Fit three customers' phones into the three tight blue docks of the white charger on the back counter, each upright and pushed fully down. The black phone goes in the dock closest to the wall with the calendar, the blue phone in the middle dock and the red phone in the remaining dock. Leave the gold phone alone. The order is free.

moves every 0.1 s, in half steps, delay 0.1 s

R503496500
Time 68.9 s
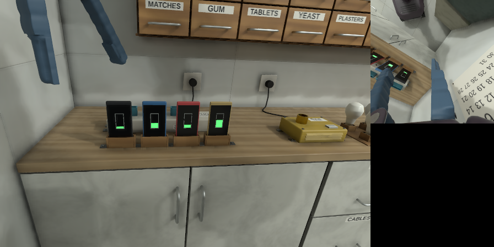C523 R449521336500600500441500420116e501417326

R503500509501502501500
R504502521506506506493
R503506538511512509500
R504510554517518512489
R500512566519520515500
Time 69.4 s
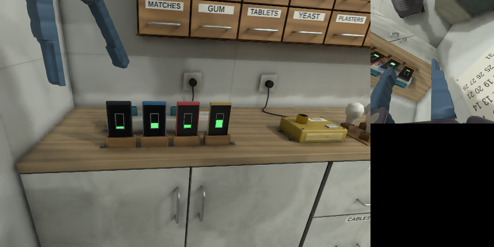C523 R448523342495600506435501424106e503417326

R504512574522522515495
R501510576524522516500
R501510576525524518494
R504514576525524518500
R501512576525522518495
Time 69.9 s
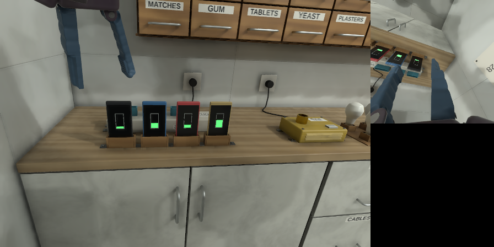C523 R448528362485595526420504440092e505418325

R501516582525524518500
R502524584525524518497
R498532585522520518500
R494538578518516513500
R494536558512512510500
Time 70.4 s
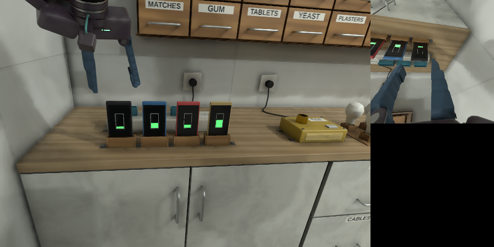C523 R446536384480585548409502458084e506430329

R495528535
R497514517504500504500
R500502508
hold
hold
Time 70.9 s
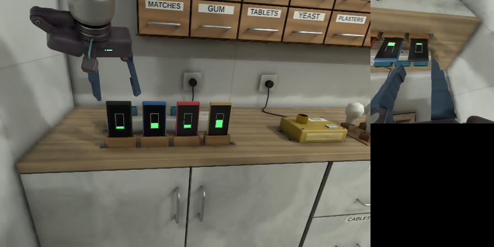C523 R445542391479583552408501462084e506440335

hold
hold
hold
R503492497
hold
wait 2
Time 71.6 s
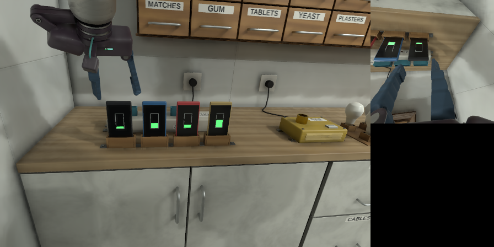C523 R445541391478582552408500461084e506439334

hold
R501502501
R500508506
R498520507
R498532507
R500542508
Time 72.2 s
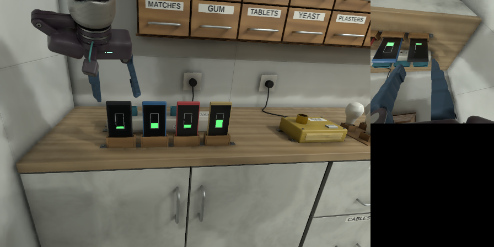C523 R444544392479582552408501462084e506442336

R501544510
R500542511
R498542510
R497538508
R501532507500498503494
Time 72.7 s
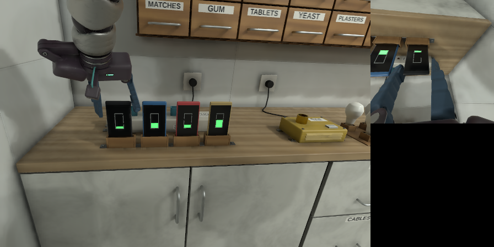C523 R443556395479583552408501462085e505454341

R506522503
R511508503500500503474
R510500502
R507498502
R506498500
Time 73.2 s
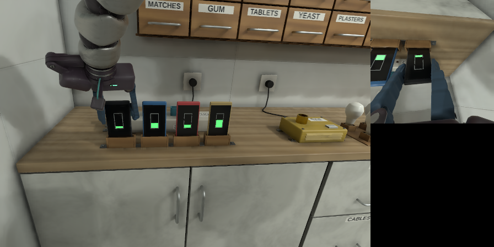C523 R444561396478582553408500462074e505458343

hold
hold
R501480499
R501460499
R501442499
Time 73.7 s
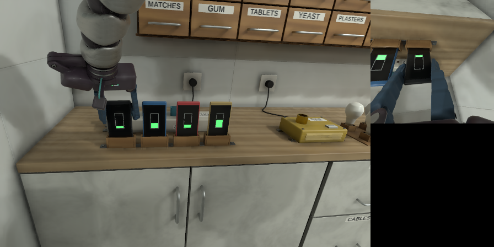C523 R445560397478582552408500462074e506456343

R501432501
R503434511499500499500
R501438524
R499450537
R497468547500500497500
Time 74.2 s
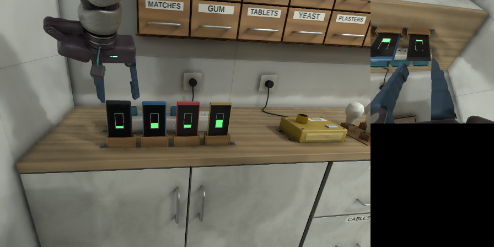C523 R444544399477583552408499461075e506443342

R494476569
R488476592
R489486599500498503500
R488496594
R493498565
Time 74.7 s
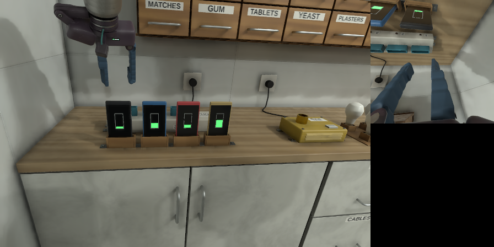C523 R441538419480584550408501461058e506447358

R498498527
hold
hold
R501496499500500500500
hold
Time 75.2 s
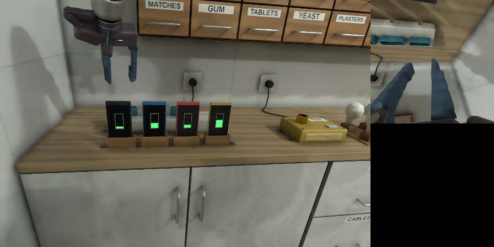C523 R440539428479583551408501461058e507452363

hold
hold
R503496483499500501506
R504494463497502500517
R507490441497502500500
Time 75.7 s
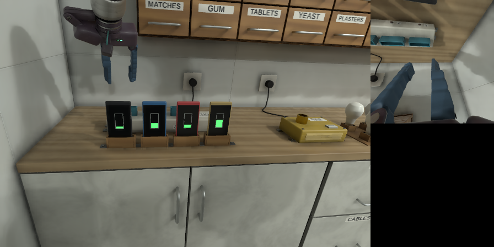C523 R440539427479584550408500461058e507452362

R509490422497504500513
R512496408496504498500
R508500404
R509506405496502498500
R512508420
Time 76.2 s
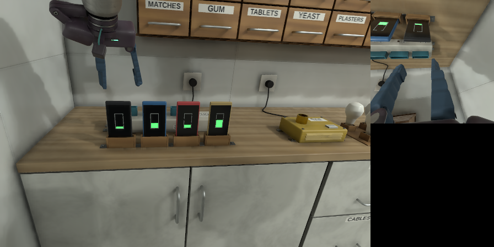C523 R443539406479584549407499462082e506440348

R507508441
R504504463
R500500480
hold
R501496499
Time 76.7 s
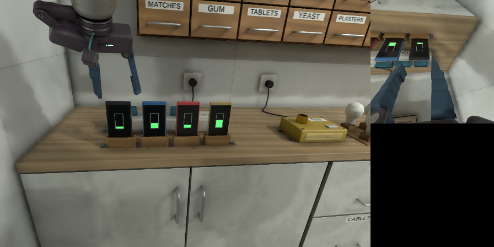C523 R445541392480585549407499463082e505438337

hold
hold
hold
R501502501507500502500
R500510503511500503500
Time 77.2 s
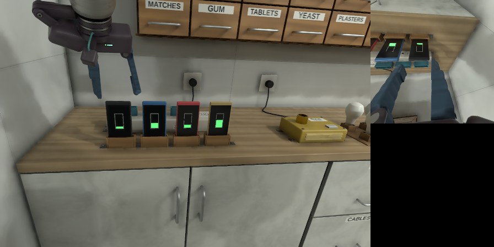C523 R445541392480585549407499463082e505438338

R498522504
R498532507
R500540508
R500544508
R500542508
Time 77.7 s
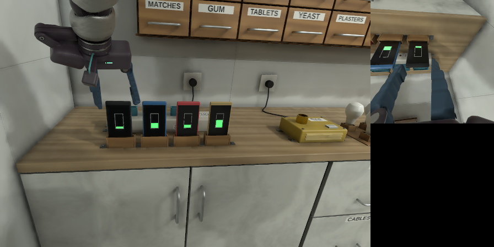C523 R444550394480583552407500464082e504446339

R500542508
R500538508501500501500
R500532508501500501496
R504524504
R510508502500500503478
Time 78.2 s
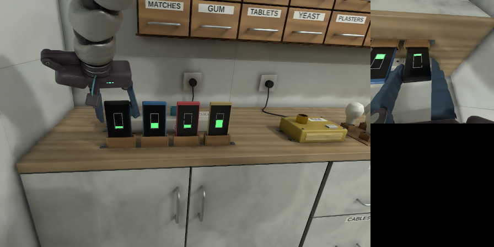C523 R443561397481583553407501464080e504458343

R510496502
hold
hold
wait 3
R503496500
hold
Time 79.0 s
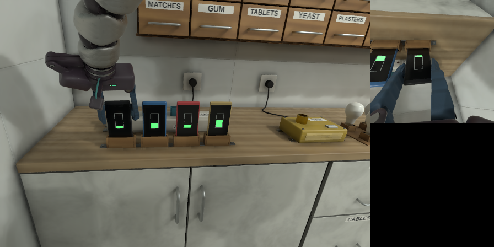C523 R444561397479583552407499464074e504458343

hold
R503478500
R503458500
R504442499
R501436501
R501434510500500497500
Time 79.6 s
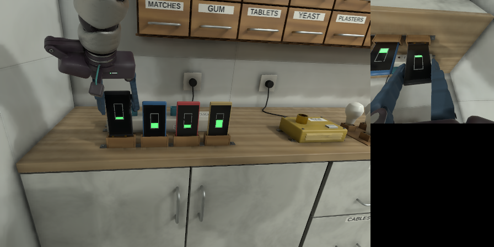C523 R444552397478582553407499464074e505451342

R501436521500498497500
R502448537501498499500
R499464548501498499500
R494476569503498500500
R489476590
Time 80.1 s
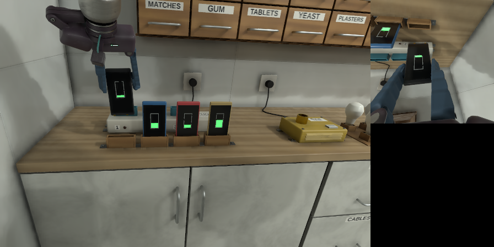C523 R444540407480583552407501462074e506441345

R489482599503498503500
R491494597
R492502576
R496506548
R498502521
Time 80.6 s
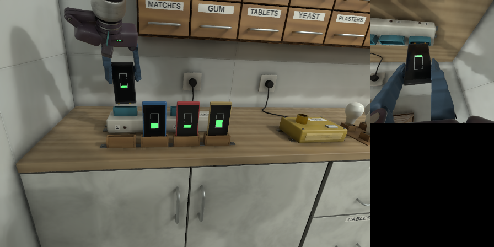C523 R440539430479583552408501462074e507452363

hold
hold
hold
R501496499
hold
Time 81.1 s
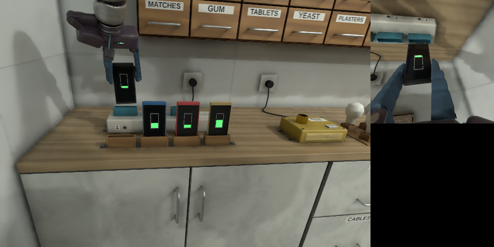C523 R440540432478582553408500462074e507455364

R501496499499500501500
R500498497497502506500
R500502497497504506500
R503506497
R503508497
R503506497
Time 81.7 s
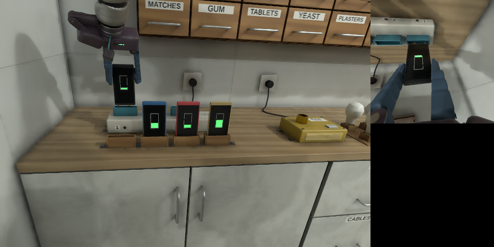C523 R440541432477582552407497463074e507455365

R503506497
R503506497e504520507
R501506499
R500504500
R501504499501498501500
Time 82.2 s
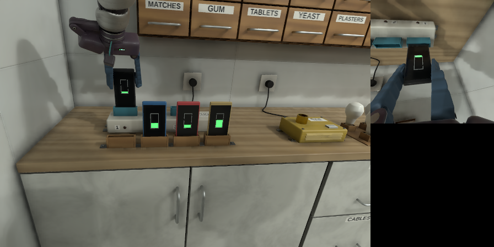C523 R440544431477582552407497463074e508459365

R503506497
R503506497
R501506499
R500506497
R501506499
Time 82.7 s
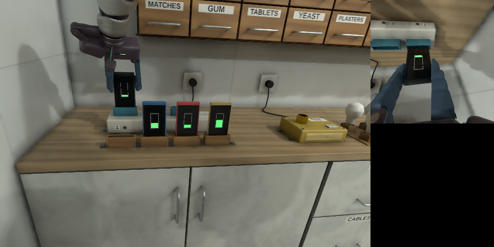C523 R440547432476582552407497463074e508460365

R503506497
R503506497
R503506497
R501510499
R501496499
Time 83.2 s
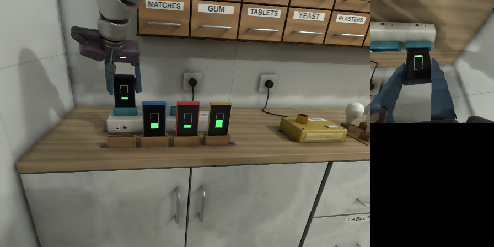C523 R440549432476582552407497462074e508462365

hold
hold
hold
hold
hold
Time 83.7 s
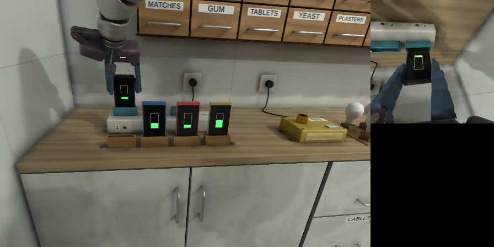C523 R440549432476582552407497462074e508462365

R501498499500500500519
hold
hold
hold
hold
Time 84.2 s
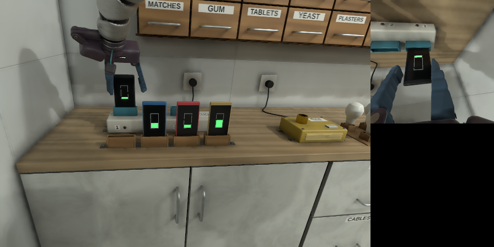C523 R440549432476582552407497463093e508462365

R499496496
R494496494
R494496494
hold
hold
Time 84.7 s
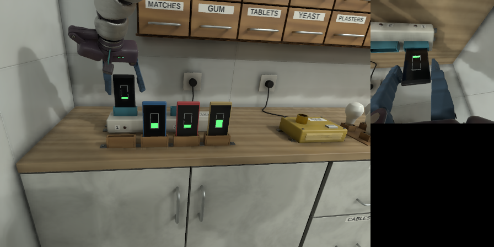C523 R438549431476582552407497463093e507463365

hold
R506486486
R512474472
R515464464
R518462461
R521460458
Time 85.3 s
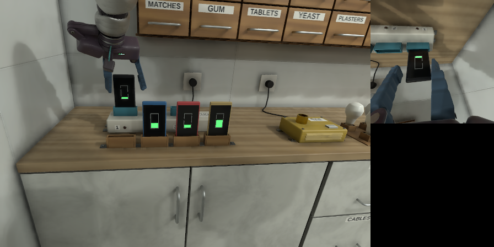C523 R440545426475581553408496462093e508454361

R520458454
R524454447496504498500
R537460437494508497495
R558480439492516494500
R576504444488524490490
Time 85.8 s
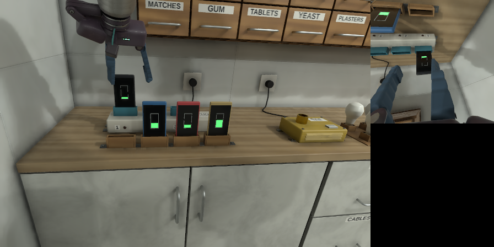C523 R448536413476582552407496464093e510436349

R581522445485528490500
R578526445485526490500
R555522453489518491500
R533518465
R513508482496504496500
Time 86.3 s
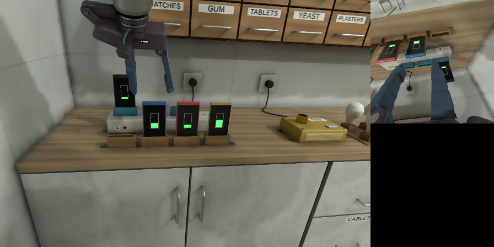C523 R468541400491588547401498484083e511429339

R504500493
hold
hold
R501496499
hold
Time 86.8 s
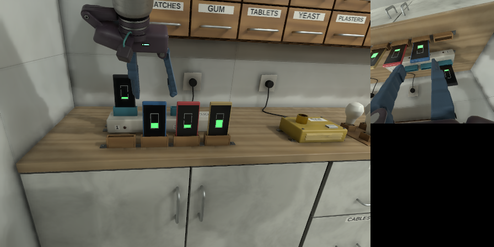C523 R470542398493589546401500486083e510430339

R500498497
hold
hold
hold
R504504502
R503514503501498501500
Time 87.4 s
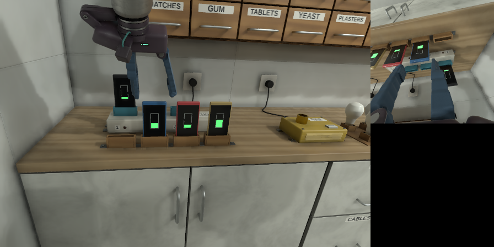C523 R469542397493589546401500486083e510430339

R501526507
R503536509
R503544509
R501542510
R498540510
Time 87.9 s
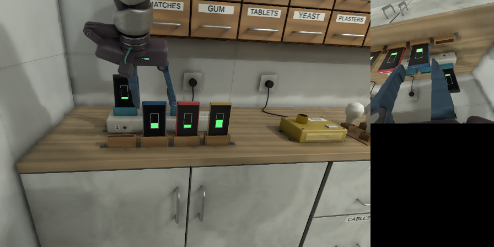C523 R469551399493589546401501485083e509438342

R500542508
R500538508
R500532508500500503496
R507520504
R510504502501498501475
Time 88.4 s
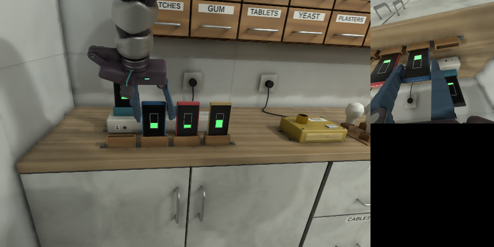C523 R469562402494589546401500486083e510448348

R508494500
R506496500
hold
hold
hold
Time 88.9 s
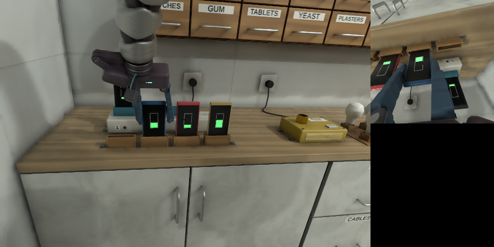C523 R470563403492588547401500485074e510449348

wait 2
R503478497
R503458497
R503442500
R499434501
R496432510499502499500
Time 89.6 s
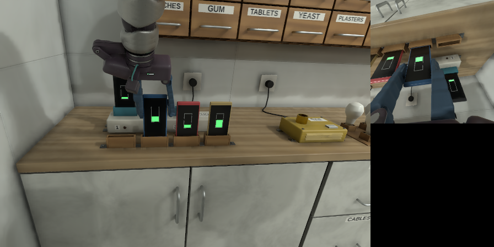C523 R471556403492588546401499485074e511442345

R495434521
R496448537
R495462549
R490472570
R491476589
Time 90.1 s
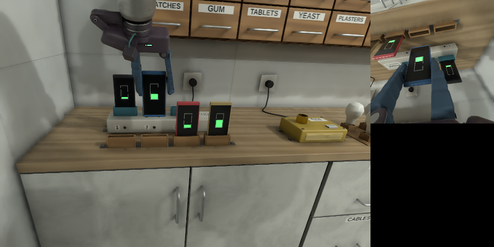C523 R469542410494589546401500486074e511432350

R488484600
R491496597
R493506573
R496508548
R500506517
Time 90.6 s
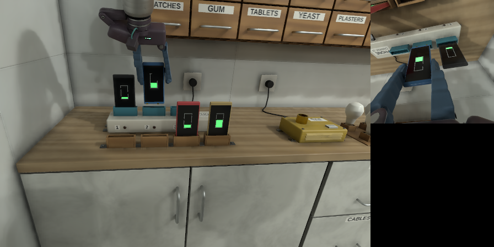C523 R466540435494589545401501486074e514442369

hold
hold
hold
hold
hold
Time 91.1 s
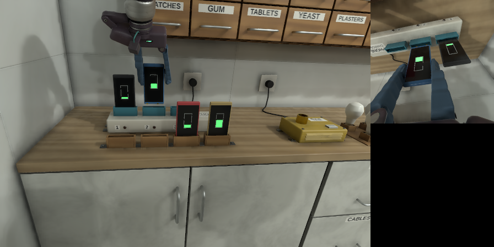C523 R466541437493588546401500486074e514444371

hold
R499496496
hold
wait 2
R503496500
R504500499503500500500
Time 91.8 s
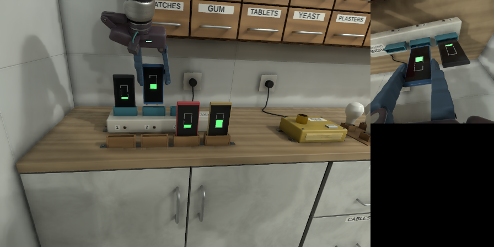C523 R465542437493588546401500486074e514444370

R504504499
R504506499501502499500
R504508499
R501506499
R500504497
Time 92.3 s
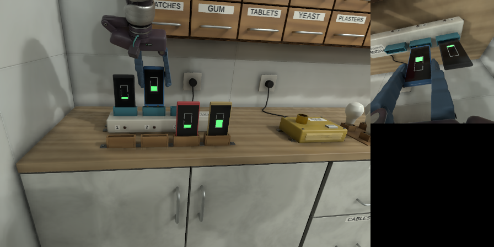C523 R466544437494588547401500487074e514446370

R500506497e503520503
R501506499
R501506499
R501506499
R501506499
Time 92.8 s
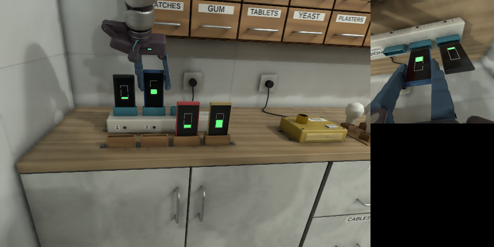C523 R466547437494588547401500486074e514449371

R501508499
R501508499
R500506497
R502506496
R503506497
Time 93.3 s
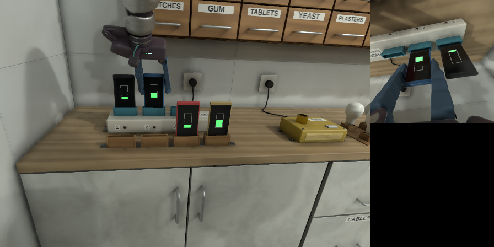C523 R466550437494588547401500486074e514451371

R501506499
R501506499
R501510499
R501496499
hold
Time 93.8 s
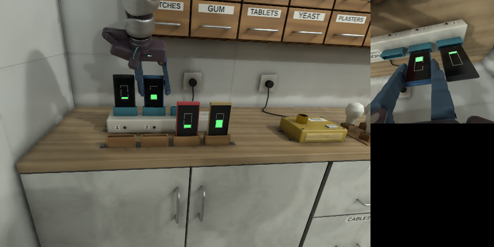C523 R466551437494588547401500487074e514453371

hold
hold
hold
hold
R501498499500500500519
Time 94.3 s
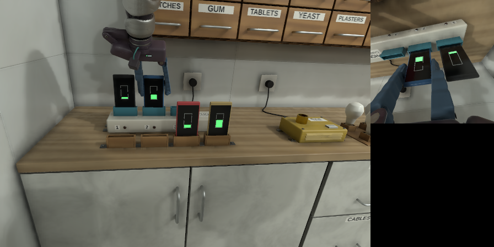C523 R465551437493588547401500486074e514452371

hold
R501496499
hold
R499496499
R493496498
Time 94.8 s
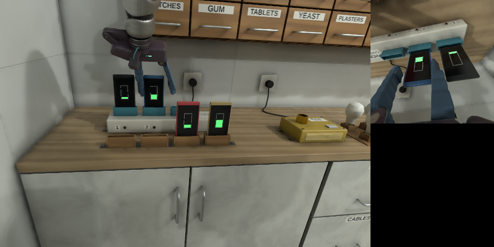C523 R466551437493588547401500486093e514452371

R490496496
R494496497
hold
hold
hold
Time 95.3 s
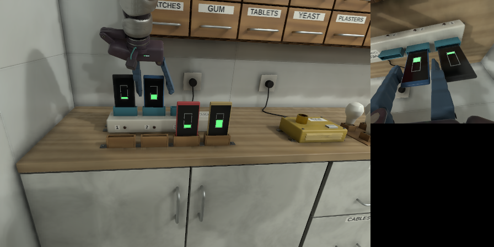C523 R464551437494588547401500487093e513454371

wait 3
R501496499
hold
hold
R503486486
R504476472
R504466463
R508468456
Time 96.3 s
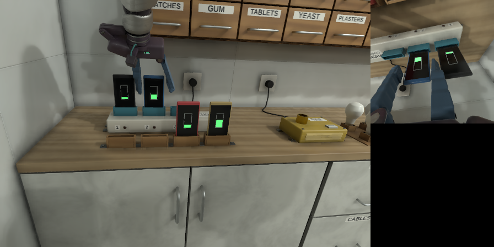C523 R464548434493587548401499486093e513449369

R505464456
R505466453499500499500
R507458446
R516458438497502497497
R531468443
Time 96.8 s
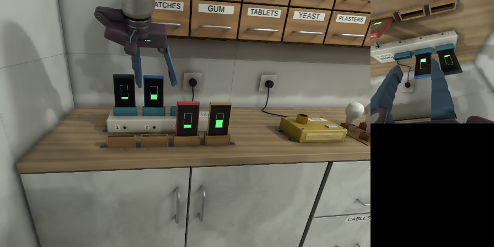C523 R467539421492587548401499486093e513435358

R555492450496500496494
R577502457494500497500
R589510454494500497497
R587514453
R576518452496502496500
